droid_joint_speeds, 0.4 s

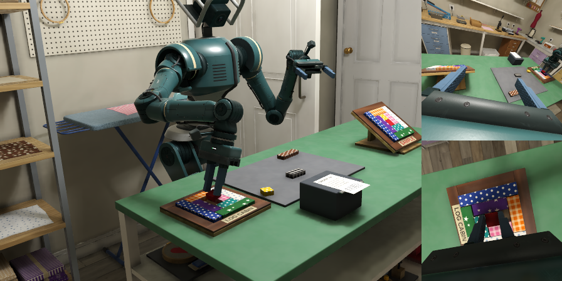R joints 55 60 -48 70 -129 98 99, 484 -566 61, -5 -34 -94, -99 14 0, 28. L joints 14 20 11 144 -125 83 -2, 429 178 260, 78 -56 -28, -58 -82 5, 110. Torso joints 390. Base. Camera 1146 -1352 481, -62 74 -27, 78 63 -5

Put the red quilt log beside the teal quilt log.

[-0.05, -0.01, 0.00, -0.01, 0.01, -0.06, 0.02, 1.00, 0.00, 0.00, 0.00, 0.00, 0.00, 0.00, 0.00, 0.00, 0.000, 0.000, 0.000, 0.000]
